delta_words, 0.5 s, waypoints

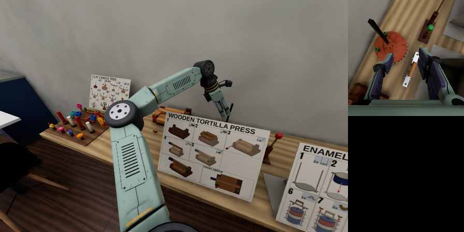R 257 329 513, 55 84 2, 4 0 -100, 54. Base. Camera 563, 0 58 81, 100 0 0

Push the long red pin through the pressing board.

R left 1 B476417526
